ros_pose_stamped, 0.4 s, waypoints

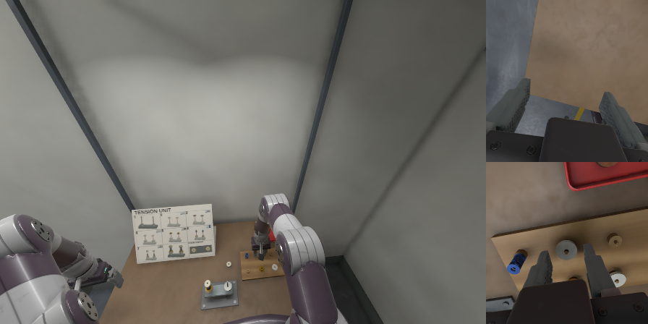R 454 -211 52, -1 0 -100, -12 -99 0, 44. L 380 429 237, 0 0 -100, 0 -100 0, 94. Base. Camera 29 -18 959, 81 -19 -56, -23 -97 0
right_pose: {position: {x: 0.4539, y: -0.2115, z: 0.0518}, orientation: {x: 0.998, y: -0.062, z: -0.003, w: 0.002}}
right_gripper: {position: 0.0440}
left_pose: {position: {x: 0.3799, y: 0.4289, z: 0.2375}, orientation: {x: 1.000, y: 0.000, z: -0.001, w: 0.001}}
left_gripper: {position: 0.0940}
base: {forward: 0.0000, left: 0.0000, turn_left: 0.000}

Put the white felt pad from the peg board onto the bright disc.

right_pose: {position: {x: 0.4542, y: -0.2107, z: 0.0385}, orientation: {x: 0.998, y: -0.062, z: -0.002, w: 0.003}}
left_pose: {position: {x: 0.3800, y: 0.4287, z: 0.2375}, orientation: {x: 1.000, y: 0.000, z: -0.001, w: 0.001}}
